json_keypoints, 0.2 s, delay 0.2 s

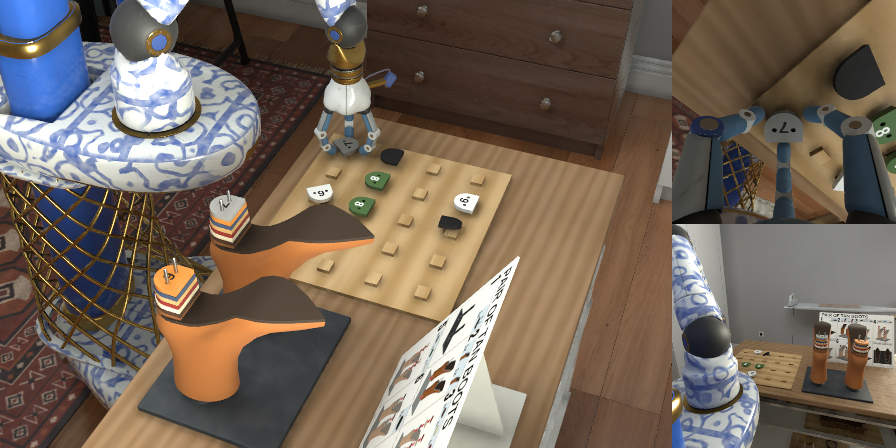R 381 167 26, 0 1 -100, 30 -96 -1, 51, tips 0 -34 146, 29 17 147, -29 17 147. Base. Camera 882 -1193 1100, -27 70 -66, 94 35 -2
{"arm": {"points": [380.3, 166.0, 146.3, 370.3, 200.9, 26.5, 391.4, 132.8, 26.1], "thumb": [0.0, -33.6, 146.5], "index": [29.1, 16.7, 146.6], "middle": [-29.5, 16.6, 146.9]}, "base": [0.0, 0.0, 0.000]}

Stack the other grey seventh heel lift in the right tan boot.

{"arm": {"points": [380.7, 166.7, 144.7, 372.2, 197.0, 24.9, 390.5, 138.3, 24.6], "thumb": [0.0, -28.6, 146.5], "index": [25.0, 14.7, 146.6], "middle": [-24.2, 13.5, 146.9]}}
